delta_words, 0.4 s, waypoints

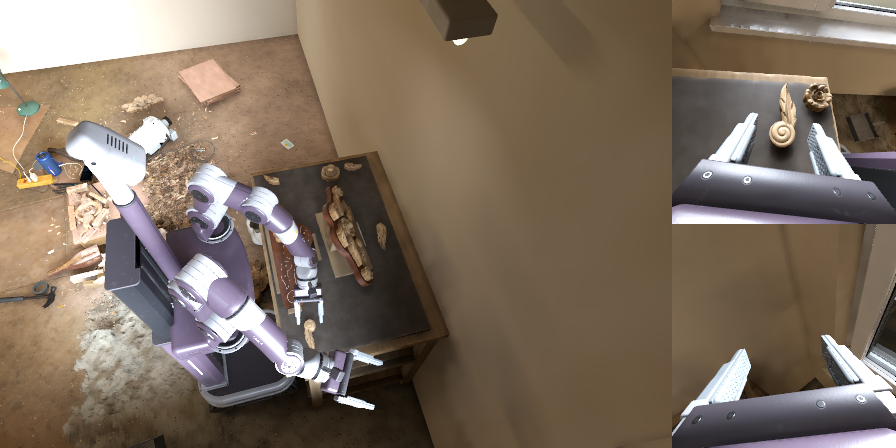R 104 1106 242, 89 41 -18, -24 11 -96, 94. L -72 1426 525, 5 72 -69, -100 0 -8, 67. Base. Camera 2302, 1 84 54, 100 -1 0

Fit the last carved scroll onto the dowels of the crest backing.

R right 0 L left 1 down 39 near 13 tipaway 0 B500500500
